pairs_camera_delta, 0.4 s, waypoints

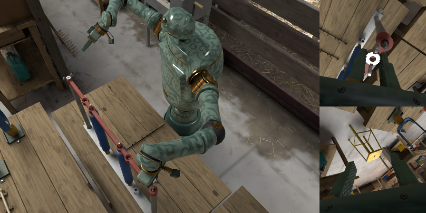R -406 -327 1366, -70 59 40, -5 52 -86, 60. L -27 274 934, 0 59 81, -54 68 -50, 22. Base. Camera 1443, 1 -59 -81

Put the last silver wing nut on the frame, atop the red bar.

R: position x=+0 y=+0 z=+0 | L: position x=+0 y=+20 z=-11 rotation rx=-0.2 ry=+0.2 rz=-0.2 grip=-22 | base forward=+0 left=+0 turn_left=+0.0
